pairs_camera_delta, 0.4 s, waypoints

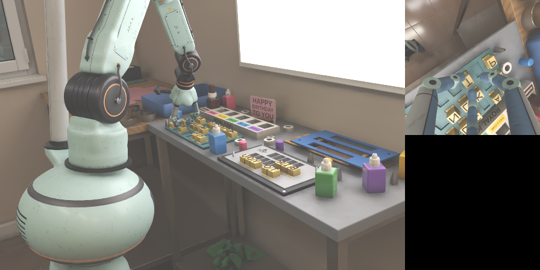R -77 -52 1528, -12 77 63, 52 -49 70, 33, tips 0 -24 146, 21 12 147, -21 12 146. Base. Camera 471, -9 -95 -31

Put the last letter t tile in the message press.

position x=+3 y=+14 z=+4 rotation rx=-0.1 ry=+0.2 rz=-0.5 grip=+1 thumb thumb_x=+0 thumb_y=+0 thumb_z=+0 index index_x=+0 index_y=+0 index_z=-1 middle middle_x=+0 middle_y=+0 middle_z=+0 | base forward=+0 left=+0 turn_left=+0.0
